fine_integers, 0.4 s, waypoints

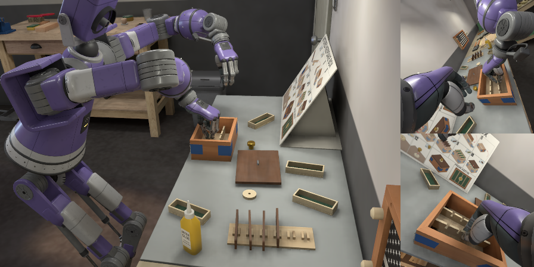R 444 85 906, 3 1 -100, 100 -9 3, 0, tips 15 37 125, 16 52 126, 6 44 64, -10 42 58. L 478 237 1043, 8 -15 -99, -49 86 -17, 22, tips 15 -29 124, 24 -65 125, 6 -66 125, -10 -40 66. Base. Camera 688 -1031 1507, -22 86 -46, 98 21 -6
44373,8513,90598,23175,21077,480,0,1476,3703,12455,1641,5248,12584,646,4447,6438,-986,4196,5773,47811,23667,104303,-7910,29843,-2585,2171,1511,-2875,12401,2351,-6537,12533,596,-6555,12481,-977,-3996,6628,0,0,0

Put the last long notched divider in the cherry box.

44515,8468,90689,23580,20451,395,0,1598,4487,12235,1757,4505,12350,647,4448,6427,-983,4161,5804,47808,23666,104319,-7911,29843,-2589,2199,1523,-2898,12403,2326,-6615,12525,589,-6518,12532,-978,-4069,6576,-6,8,0
